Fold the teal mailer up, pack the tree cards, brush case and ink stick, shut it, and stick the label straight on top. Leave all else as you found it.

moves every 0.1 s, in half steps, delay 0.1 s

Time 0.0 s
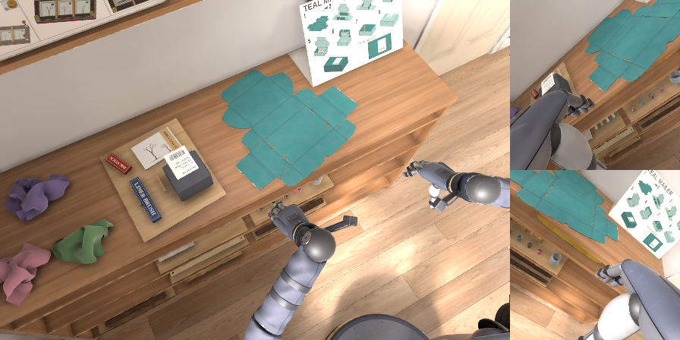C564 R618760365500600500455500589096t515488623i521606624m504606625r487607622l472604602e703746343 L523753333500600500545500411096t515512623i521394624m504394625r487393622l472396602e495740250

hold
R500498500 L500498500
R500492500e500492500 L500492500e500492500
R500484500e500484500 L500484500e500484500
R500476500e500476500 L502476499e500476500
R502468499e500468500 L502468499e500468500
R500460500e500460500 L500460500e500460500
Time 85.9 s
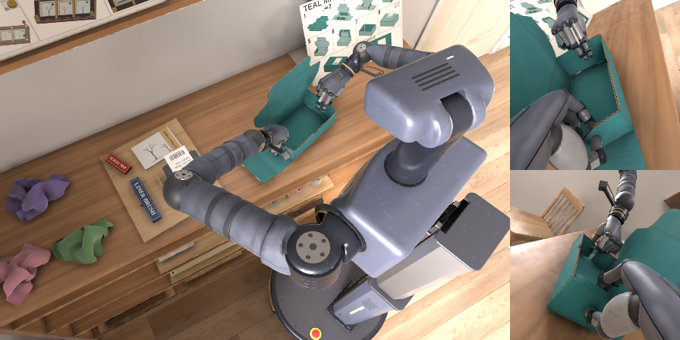C564 R558782454469592474430460441007t515537622i524558626m508560626r490543556l478542551e646722439 L519786414515599500447508415000t518465607i520451607m506455563r490457556l478458551e457702339

Rm497483490
hold
R499500498500500500500
R497506500505500494500
R496514498510500487500
R495516496512500483500
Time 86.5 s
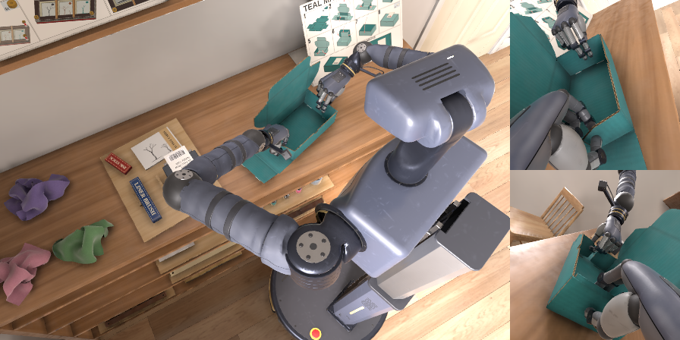C564 R558783454472593477429464440007t515537622i524558626m507560626r490543555l478542551e646721440 L520786414515599500447508415000t518465607i520451607m506455563r490457556l478458551e457702339

R494520495514500482500
R495526494514500479500
R494532492513500478500t504524490m498487493
R494540492512498476500
R495546494510498477500e482508509
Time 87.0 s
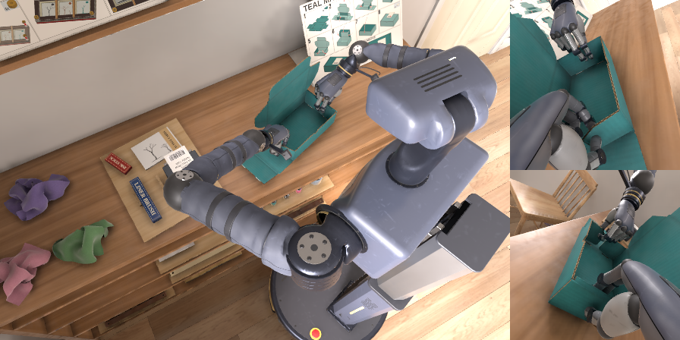C564 R558784454486599492424484437003t515538622i524555625m506557625r490542553l478542551e646717442 L520786414515599500447508415000t517465607i520451607m506455563r490457556l478458551e457702340

R496544495
R498542497498500491500
hold
hold
L496504505499500498500
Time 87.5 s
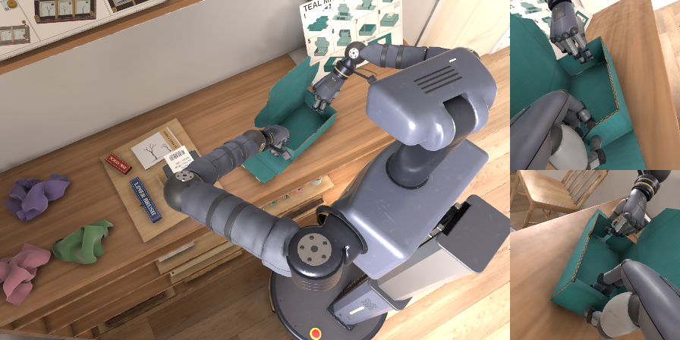C564 R557784454492600498424492436003t514537623i524554625m505556624r490543554l478542551e645716443 L520786414515599500447507415000t517465607i520451607m506455563r490457556l478458551e457702340

hold
hold
hold
R498538497 L500506503t499490495i502510492
R498534497 L502508499497502500500t500497499i501504498
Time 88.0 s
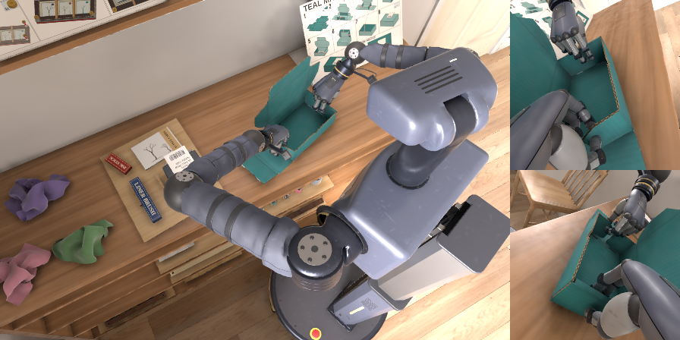C564 R557784454492600498424492436003t514537623i524554624m505556624r490543554l478542551e645716443 L519786414515599500448508415000t517465607i520451607m506455563r490457556l478458551e457702339

R498532497 Lt500501500i500499500
R498528497 L502504499t500503500i499498501
R498524497 L503488500t500504500i499497501
R498522497 L500468503t500505501i499496500
L496454505t500510501i498485500m500502503r500501502l500502504
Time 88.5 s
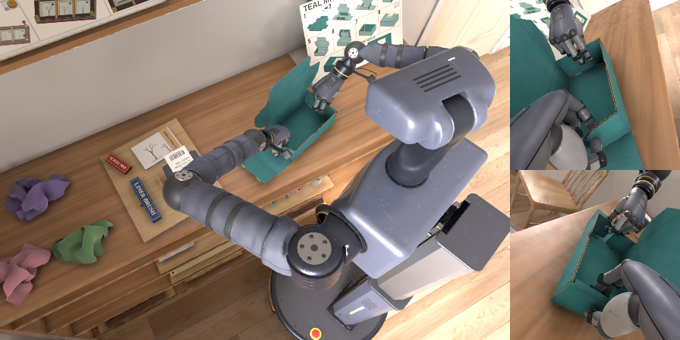C564 R557784454493600497424492436003t514537623i524554624m505556624r490543554l478542551e645716443 L520783413515599498447507415003t517469607i519448608m506455563r490457556l478458551e456700339

L493454500502502499500t499514501i497478500m500501504r500502506l500501503
L466452488511508502500t498514503m500501507r500501504l501502506e475466464
L438452474522512503500t499509501i498486500m500501507e462472429
L428468467522512503500t499503499m500500506r500500502l500500503e461494412
L431492464518512501500m500500504l500500502e471516414
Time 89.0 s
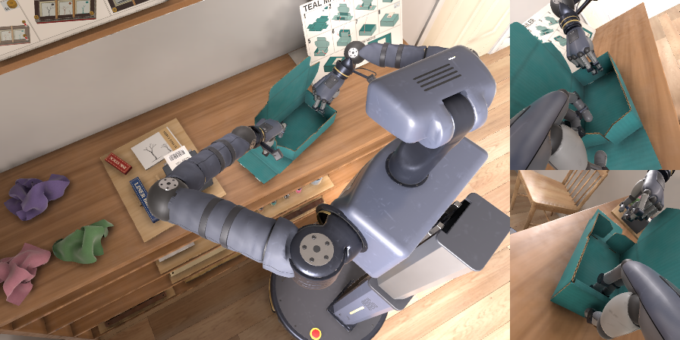C564 R557784454493600497424492436003t514537623i524554625m505556624r490543555l478542551e645716443 L510771409513599510441516421030t515485609i516423608m506457572r490459561l479461557e449694326

L438522461511508502500t500500499l500500502
L444544459507504500500r500500502
L449564456t501500500
L452570459500502500500r500500502
L471548474
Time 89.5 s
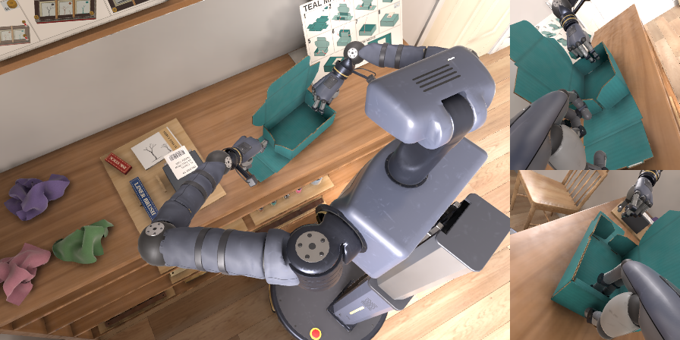C564 R557784453493600496424492436003t514537623i524555625m505556624r490543555l478542551e645716443 L495782397514598516438521425030t516484607i516422608m506457574r490459564l478461559e446707306

Lr500501501
Lr500501501
hold
L498506504
L496522511500502500500
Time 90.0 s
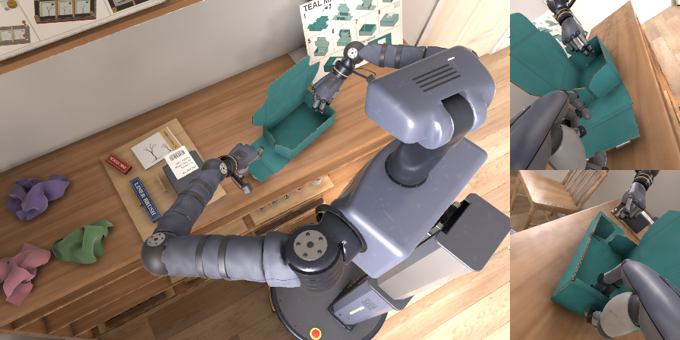C564 R557784453493600496424492436003t514537623i524555625m505556624r490543555l478542551e645716443 L494784396513598516437521425030t516484607i516422608m506457574r490460566l478461559e447709305

L496540521500504500500
L499542526500504500500
L502534523500504500500e512522526
L508520521e508510524
L511508522
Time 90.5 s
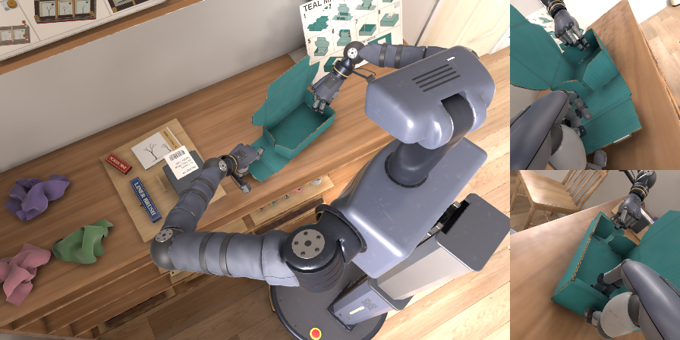C564 R557784453493600496424492436003t514537623i524555625m505556624r490543555l478542551e645716443 L495793401514598516435521427030t516485607i516422608m506457574r490460566l478461559e450716311

L514496519
L512486516
L511474514
L508466514
L510462513
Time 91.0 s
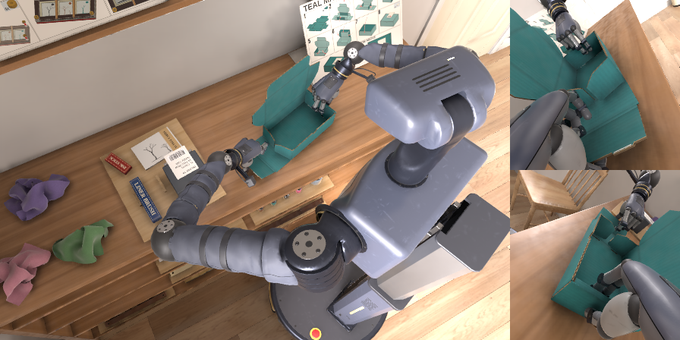C564 R557784453493600496424492436003t514537623i524555625m505556624r490543555l478542551e645716443 L498788405514598516435521427030t516485608i516422608m506457574r490460566l478461559e450712315

L510460513t500500499
L512460516e494466519
L513464518t499500499e496466521
L517466520e499470526
R499520498 L518466521e501472524
